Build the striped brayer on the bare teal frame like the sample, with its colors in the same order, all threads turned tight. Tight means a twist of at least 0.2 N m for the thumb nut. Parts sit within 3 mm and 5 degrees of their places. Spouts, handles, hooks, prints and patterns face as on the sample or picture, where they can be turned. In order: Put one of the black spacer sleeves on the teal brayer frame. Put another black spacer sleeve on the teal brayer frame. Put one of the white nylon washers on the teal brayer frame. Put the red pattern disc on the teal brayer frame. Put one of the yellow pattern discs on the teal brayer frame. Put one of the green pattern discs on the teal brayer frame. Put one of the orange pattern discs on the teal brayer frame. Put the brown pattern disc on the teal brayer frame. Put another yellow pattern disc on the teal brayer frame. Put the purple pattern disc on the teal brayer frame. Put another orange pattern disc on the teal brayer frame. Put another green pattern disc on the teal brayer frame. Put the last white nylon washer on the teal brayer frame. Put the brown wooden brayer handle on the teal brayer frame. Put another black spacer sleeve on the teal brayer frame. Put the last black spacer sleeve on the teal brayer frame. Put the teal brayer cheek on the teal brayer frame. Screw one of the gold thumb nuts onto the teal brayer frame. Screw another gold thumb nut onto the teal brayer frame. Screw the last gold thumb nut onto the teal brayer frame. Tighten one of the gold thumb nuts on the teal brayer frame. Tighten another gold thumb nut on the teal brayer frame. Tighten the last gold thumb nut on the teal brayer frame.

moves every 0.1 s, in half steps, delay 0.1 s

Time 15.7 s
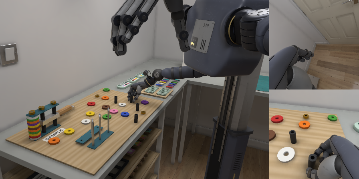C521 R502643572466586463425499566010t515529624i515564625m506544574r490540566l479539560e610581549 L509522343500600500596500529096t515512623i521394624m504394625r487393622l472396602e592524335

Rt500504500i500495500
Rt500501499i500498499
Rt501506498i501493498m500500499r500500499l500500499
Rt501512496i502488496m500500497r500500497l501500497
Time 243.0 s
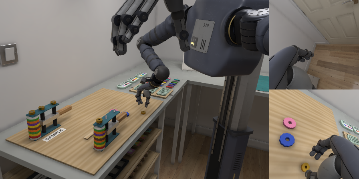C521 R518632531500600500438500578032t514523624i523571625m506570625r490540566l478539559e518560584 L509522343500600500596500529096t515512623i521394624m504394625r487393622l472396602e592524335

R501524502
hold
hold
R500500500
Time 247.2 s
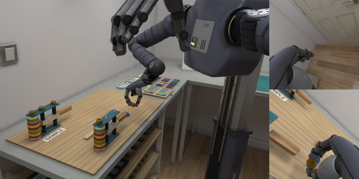C521 R504621507501600500409500541018t515530624i523564625m506563626r490543556l478542551e505560573 L509522343500600500596500529096t515512623i521394624m504394625r487393622l472396602e592524335

R461462431500460500500e461474467
R461462431500462500500e463474468
R461462431498462501500e467472471
R460460434498460501500
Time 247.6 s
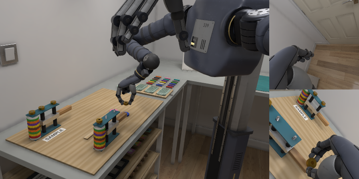C521 R494612491501600500400501509018t515530624i523564625m506563626r490543556l478542551e497555566 L509522343500600500596500529096t515512623i521394624m504394625r487393622l472396602e592524335

R462460433500460500500
R461460431500462500500
R461462431498462501500
R460464434498462501500e477464476
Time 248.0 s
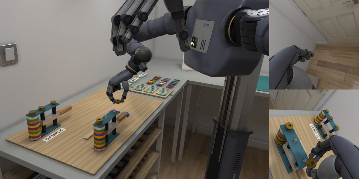C521 R485603476501600500402501480018t515530624i523564625m506563626r490543556l478542551e490548560 L509522343500600500596500529096t515512623i521394624m504394625r487393622l472396602e592524335

R462466435498462501500e478464474
R468476445500468500500
R478494461500476500500
R485514476498484501500
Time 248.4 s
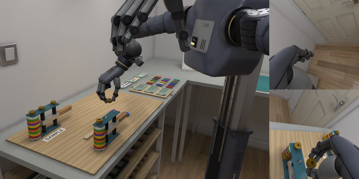C521 R478598463501600500410501456018t515530624i523564625m506563626r490543556l478542551e486541554 L509522343500600500596500529096t515512623i521394624m504394625r487393622l472396602e592524335

R490528484498490501500t499511497
R495536493
R499534496
R500524500
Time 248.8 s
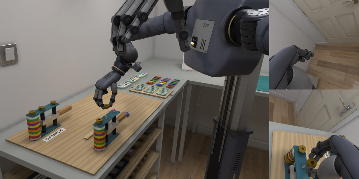C521 R476604460501600500413500451018t514530624i523564625m506563626r490543556l478542551e485543553 L509522343500600500596500529096t515512623i521394624m504394625r487393622l472396602e592524335

R500510500
hold
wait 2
R501504502
R501508502
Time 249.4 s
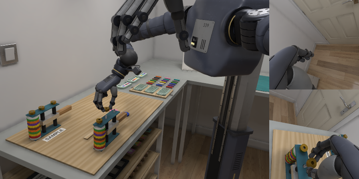C521 R476606460500600500413500451018t514530624i523564625m506563626r490543556l478542551e486545552 L509522343500600500596500529096t515512623i521394624m504394625r487393622l472396602e592524335

R501508502
R500508500
R500508500
R501510502
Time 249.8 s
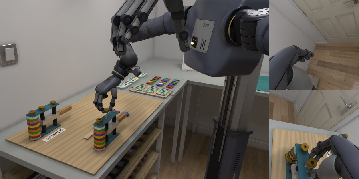C521 R476607460500600500413500451018t514530624i523564625m506563626r490543556l478542551e486546553 L509522343500600500596500529096t515512623i521394624m504394625r487393622l472396602e592524335

R501510502
R501508502
R500508500
R500510500e499500498
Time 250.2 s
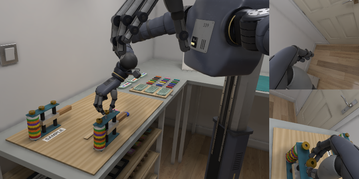C521 R476609461500600500413500451018t514530624i523564625m506563626r490543556l478542551e487547553 L509522343500600500596500529096t515512623i521394624m504394625r487393622l472396602e592524335

R500512500t501511497m500494497e498498501
R498510501
R500512500
R500512500
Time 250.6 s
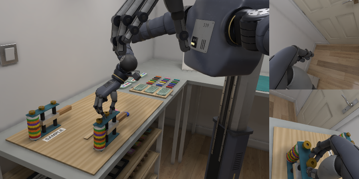C521 R476612461500600500413500451018t514530624i523564625m506563625r490543556l478542551e487547552 L509522343500600500596500529096t515512623i521394624m504394625r487393622l472396602e592524335

R500506500
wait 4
Rt501506499i500497499m500497499
R503500501t500501500i500500501m500499500
Rt500499500i500502500m500501500
Rt500497500i500503500m500503500
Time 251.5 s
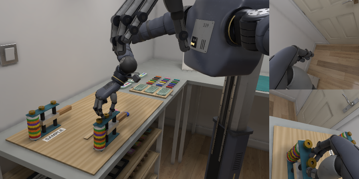C521 R476613461500600500413500451020t514530625i523565626m506564626r490543556l478542551e487548552 L509522343500600500596500529096t515512623i521394624m504394625r487393622l472396602e592524335

Rt500496499i500503499m500504499
Rt500494500i500505500m500505500r500499502l500499501
Ri500503500m500504500r500497503l501498505
Rt501498500r500498506l500499504
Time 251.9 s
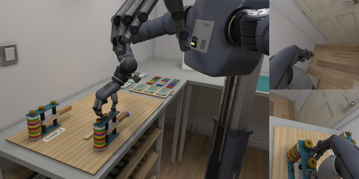C521 R476613461500600500413500451030t514525624i523570625m506569625r490542557l478541551e487548552 L509522343500600500596500529096t515512623i521394624m504394625r487393622l472396602e592524335

Rr500499504l501498504
Rl501499504
R500492500r500500502l501499504
R500482500r500500502
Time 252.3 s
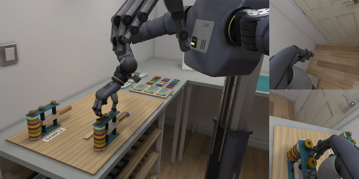C521 R476613461500600500413500451032t515524624i523570625m506570625r490540562l479539556e487548552 L509522343500600500596500529096t515512623i521394624m504394625r487393622l472396602e592524335

R500476500r500500502
R500478500r500500502
R500484500r500500502
R500492500r500500502
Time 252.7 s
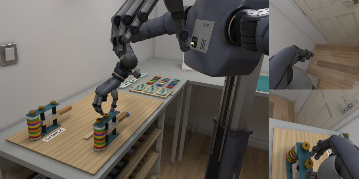C521 R476609461500600500413500451032t515524624i523570625m506570625r490540565l479539559e487547553 L509522343500600500596500529096t515512623i521394624m504394625r487393622l472396602e592524335

hold
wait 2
Rt500496501i500505501m500496498
Rt500485502i498517502m499483487
Rt500473501i496527501m499474467
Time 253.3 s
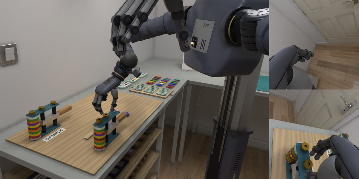C521 R476608461500600500413500451034t515521625i523573626m506567624r490540566l479539559e486546553 L509522343500600500596500529096t515512623i521394624m504394625r487393622l472396602e592524335

Rt500472498i495527497m500481462
Rt500479497i494518496m501492470
Rm501499482
hold
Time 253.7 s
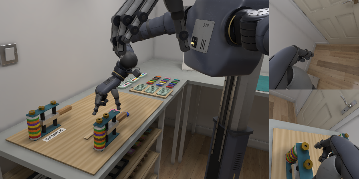C521 R476608461500600500413500451068t515491624i517603625m506544581r490540566l479539559e486546553 L509522343500600500596500529096t515512623i521394624m504394625r487393622l472396602e592524335

Rm500500495
R496498501t500508501i499496501
R483494506497500499500t500516501i499489501
R468490511495502498500t500515501i500488501
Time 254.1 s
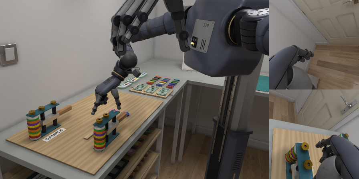C521 R475608461500600500413500451065t515493624i515603625m506544574r490540566l479539559e486546553 L509522343500600500596500529096t515512623i521394624m504394625r487393622l472396602e592524335

R449484518492506496500t500512500i500487500
R434478523490506495500t500513500i500487500e506474534
R416474527485508495500t500514500i500487500e507468538
R407470531485510493500t500513500i500487500
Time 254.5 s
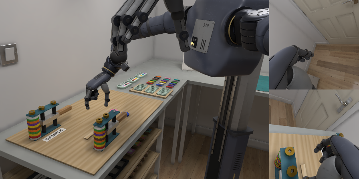C521 R466605464503600495412500453042t515509624i515587625m506544574r490540566l479539559e487543558 L509522343500600500596500529096t515512623i521394624m504394625r487393622l472396602e592524335

R399468533483510493500t500505500
R399468533483510493500t500502500i500496500m500500499r500500499
R399468533483510493500t500499500i500498500m501500500r499500500
R399468533483510493500t500503500i500496500m500500501r499500500
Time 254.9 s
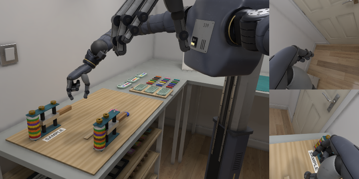C521 R443598471508598481408499461025t515519624i515575625m506544574r490540566l479539559e489537565 L509522343500600500596500529096t515512623i521394624m504394625r487393622l472396602e592524335

R399468533483510495500t500502500i500498500m500500501r500500501e496482499
R399470533483510495500t500507499i500494499m500500499r500500499l500501499e494484494
R399470533483510493500t500501500i500499500m500500499r501500500l500501500
R399470533483510493500t500505499i500495499m500500499r500500499
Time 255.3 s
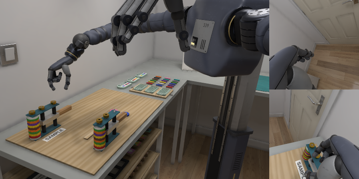C521 R421591478510594468405499468018t515524624i515570625m506544574r490540566l479539559e489534565 L509522343500600500596500529096t515512623i521394624m504394625r487393622l472396602e592524335

R403470532483510495500t500501500i500499500m500500501r500500501
R409472530485508495500t500499500i500501500
R423476527488508496500
R438482522489508498500
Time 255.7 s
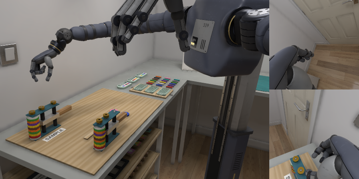C521 R403585484512590458404500473017t515525624i515569625m506543574r490540566l478540559e485535558 L509522343500600500596500529096t515512623i521394624m504394625r487393622l472396602e592524335

R453486517491506499500
R468490511
R485494505498502501500
R494498502
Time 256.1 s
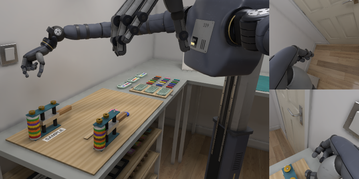C521 R392582487512587451403500477019t515523624i515571625m506543574r490540566l478540559e483536551 L509522343500600500596500529096t515512623i521394624m504394625r487393622l472396602e592524335

hold
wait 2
R500506500 L500506500
R500516500e500512500 L500516500e500516500
R502528499e498524501 L500526500e498530501
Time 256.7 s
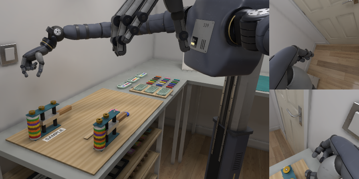C521 R392582487511587451403500477019t515523624i515571625m506543574r490540566l478540559e483536550 L509522343500600500596500529096t515512623i521394624m504394625r487393622l472396602e593524335

R500536500e501534502 L500536500e500536500
R500544500e500542500 L500546500e506538500
R500550500e499546498 L500550500e506542500
R500548500e499546498 L500546500e503544501
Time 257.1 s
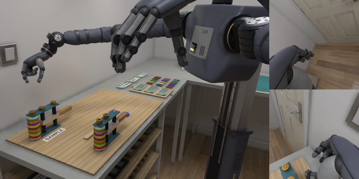C521 R392590487511587451403500477019t515523624i515571625m506543574r490540566l478540559e483543550 L509530343500600500596500529096t515512623i521394624m504394625r487393622l472396602e593531335

R501542502e500542500 L500542500e500544500
R501536502e500538500 L500538500e500538500
R500536500e500536500 L501536502e502534499
R500540500e499540498 L503538501e500538500
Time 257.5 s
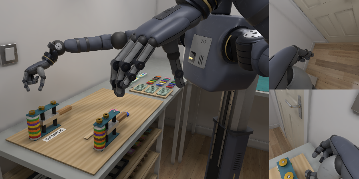C521 R392599487511586451403500477019t515523624i515571625m506543574r490540566l478540559e483552550 L508539343500600500596500529096t515512623i521394624m504394625r487393622l472396602e593540335

R500536500e500538500 L502534499e498540501
R500534500e500534500 L500536500e497538499
R500534500e500534500 L500536500e500536500
R501536502e500536500 L500536500e500534500
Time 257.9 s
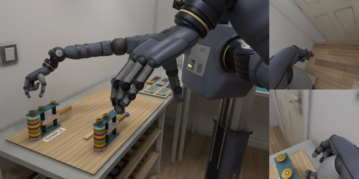C521 R392607487511586451403500477019t515523624i515571625m506543574r490540566l478540559e483560550 L509547343500600500596500529096t515512623i521394624m504394625r487393622l472396602e593548335

R502534499e500534500 L500532500e500532500
R500530500e498530501 L500530500e498532501
R500536500e500536500 L500536500e500536500
R501538502e500538500 L500538500e502538499
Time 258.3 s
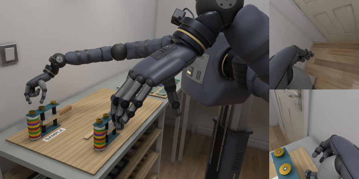C521 R392614487511586451403500477019t515523624i515571625m506543574r490540566l478540559e483567550 L509554343500600500596500529096t515512623i521394624m504394625r487393622l472396602e593555335

R500532500e500534500 L501532502e500534500
R500532500e500534500 L501532502e500534500
R500532500e500534500 L502532499e498534501
R500536500e500534500 L500536500e500536500
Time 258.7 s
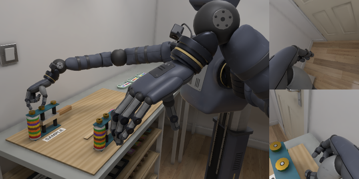C521 R392622487511587451403500477019t515523624i515571625m506543574r490540566l478540559e483574550 L509562343500600500596500529096t515512623i521394624m504394625r487393622l472396602e594562335

R500536500e500536500 L500536500e500538500
R500536500e500536500 L500536500e500536500
R502528499e499532503 L500528500e494534500
R500516500e499524503 L500516500e489530500
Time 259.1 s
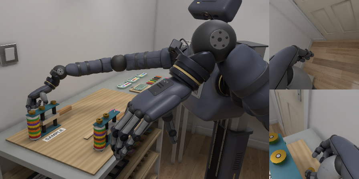C521 R392630487511587451403500477019t515523624i515571625m506543574r490540566l478540559e483582550 L509569343500600500596500529096t515512623i521394624m504394625r487393622l472396602e593570335

hold
hold
R503500501
L503502501
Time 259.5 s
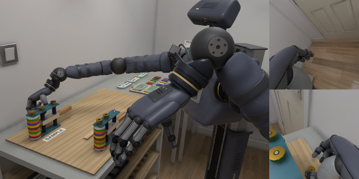C521 R392631487511587451403500477019t515523624i515571625m506543574r490540566l478540559e482585550 L508571343500600500596500529096t515512623i521394624m504394625r487393622l472396602e592574335

hold
R500506500
R501518502
R501528502
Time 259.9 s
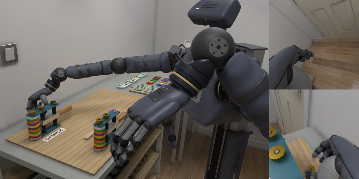C521 R392632487511587451403500477019t515523624i515571625m506543574r490540566l478540559e483585551 L509571343500600500596500529096t515512623i521394624m504394625r487393622l472396602e592574335

R501530502
R500524500
R500514500
hold
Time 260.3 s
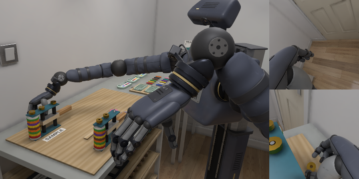C521 R392638488511586451403500477019t515523624i515571625m506543574r490540566l478540559e483588550 L509572343500600500596500529096t515512623i521394624m504394625r487393622l472396602e592574335

hold
R501512502
R499524503
R498528501
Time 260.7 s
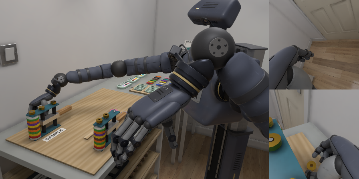C521 R392640488511587451403500477019t515523624i515571625m506543574r490540566l478540559e483589549 L509572343500600500596500529096t515512623i521394624m504394625r487393622l472396602e592574335

R499522498
R502514499
hold
hold
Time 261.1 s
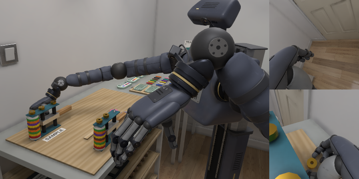C521 R392644488511586451403500477019t515523624i515571625m506543574r490540566l478540559e483591548 L509572343500600500596500529096t515512623i521394624m504394625r487393622l472396602e592574335

hold
Rt500504500i500497500
hold
Rt500504500
Rt500503500i500497500
